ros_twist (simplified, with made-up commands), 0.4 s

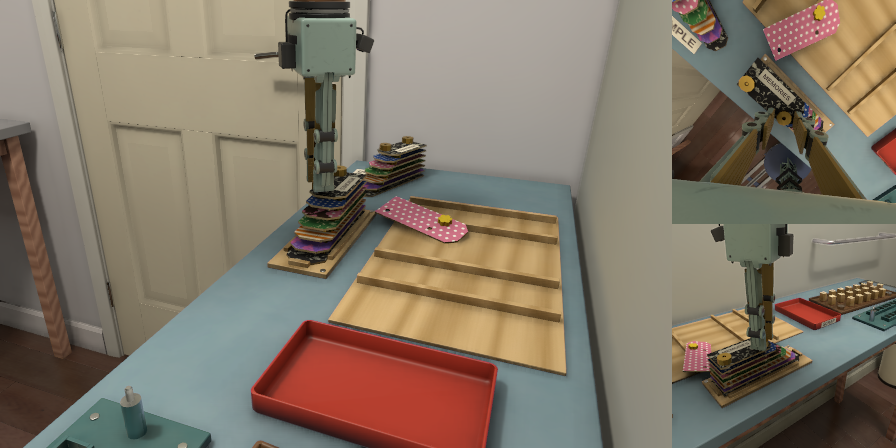R 498 538 1033, 0 0 -100, 59 -81 0, 38. Camera 808 -215 1302, -32 86 -41, 94 35 1

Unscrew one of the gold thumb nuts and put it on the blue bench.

twist: {linear: {x: 0.000, y: 0.000, z: 0.000}, angular: {x: 0.00, y: 0.00, z: -0.45}}
gripper: {position: 0.038}
